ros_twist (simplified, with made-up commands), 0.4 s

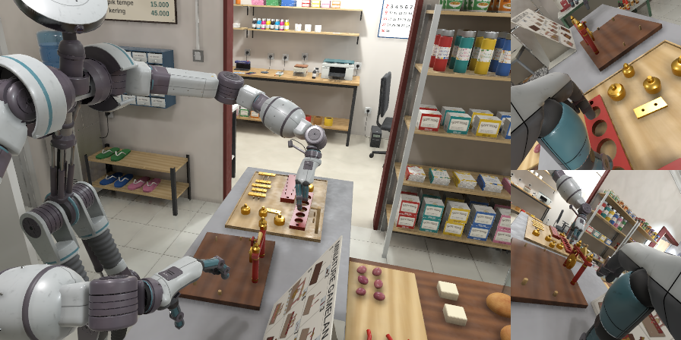R 620 -355 994, 22 43 -87, 37 79 49, 119, tips 21 -14 152, 30 130 154, 6 130 154. L 753 306 927, 0 -1 -100, -4 100 -1, 44, tips 21 -14 153, 21 -102 154, 9 -54 92. Base. Camera 909 -969 1620, -24 88 -41, 96 28 4

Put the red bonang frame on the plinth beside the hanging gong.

right_twist: {linear: {x: 0.000, y: 0.000, z: 0.000}, angular: {x: 0.00, y: 0.00, z: 0.00}}
right_gripper: {position: 0.119}
right_thumb: {thumb_x: 0.000, thumb_y: 0.000, thumb_z: 0.000}
right_index: {index_x: 0.000, index_y: 0.000, index_z: 0.000}
right_middle: {middle_x: 0.000, middle_y: 0.000, middle_z: 0.000}
left_twist: {linear: {x: 0.007, y: 0.031, z: -0.038}, angular: {x: 0.00, y: 0.02, z: -0.02}}
left_gripper: {position: 0.044}
left_thumb: {thumb_x: 0.000, thumb_y: 0.000, thumb_z: 0.000}
left_index: {index_x: 0.000, index_y: 0.000, index_z: 0.000}
left_middle: {middle_x: 0.000, middle_y: 0.000, middle_z: 0.000}
cmd_vel: {linear: {x: 0.000, y: 0.000}, angular: {z: 0.000}}
